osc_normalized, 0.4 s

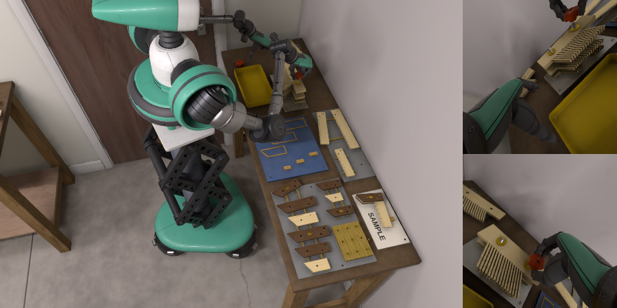R 526 10 992, 3 1 -100, 100 -8 3, 27, tips 13 22 124, 24 65 126, 5 62 125, -10 42 57, -22 41 51. L 483 248 933, -1 0 -100, -89 45 1, 96, tips 15 13 123, 24 -106 124, 6 -107 125, -10 -40 66, -22 -39 59. Base. Camera -216 -915 2033, 23 54 -81, 89 -45 -4

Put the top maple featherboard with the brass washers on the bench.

[0.319, -0.241, -0.181, -0.017, 0.003, 0.244, 0.75, 0.000, 0.000, 0.000, 0.000, 0.000, 0.000, 0.001, 0.011, 0.004, 0.000, 0.000, 0.000, 0.000, 0.000, 0.000, -0.004, -0.003, -0.001, 0.000, 0.000, 0.000, -0.99, 0.000, 0.000, 0.000, 0.000, 0.000, 0.000, 0.000, 0.000, 0.000, 0.000, 0.000, 0.000, 0.000, 0.000, 0.000, 0.000, 0.000, 0.000]
